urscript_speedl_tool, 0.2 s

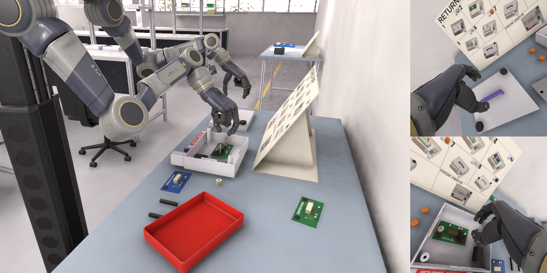R 66 340 800, 4 100 -2, 87 -4 -49, 23, tips 15 28 124, 24 66 125, 6 66 125, -10 40 66, -21 39 59. L 132 320 1143, 0 100 0, -95 0 32, 66, tips 15 -6 124, 24 -88 126, 7 -87 125, -10 -40 66, -21 -39 59. Base. Camera 447, 0 42 91, 100 -1 0

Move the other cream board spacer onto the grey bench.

speedl(in_tool([0.193, -0.070, 0.009, -0.02, -0.01, -0.24]), a=5) # right
rq_move(193) # right
set_thumb([0.000, 0.000, 0.000]) # right
set_index([0.000, 0.000, 0.000]) # right
set_middle([0.000, 0.000, 0.000]) # right
set_ring([0.000, 0.000, 0.000]) # right
set_little([0.000, 0.000, 0.000]) # right
speedl(in_tool([0.000, 0.000, 0.000, 0.00, 0.00, 0.00]), a=5) # left
rq_move(78) # left
set_thumb([0.000, 0.000, 0.000]) # left
set_index([0.000, 0.000, 0.000]) # left
set_middle([0.000, 0.000, 0.000]) # left
set_ring([0.000, 0.000, 0.000]) # left
set_little([0.000, 0.000, 0.000]) # left
set_base([0.000, 0.000, 0.00])
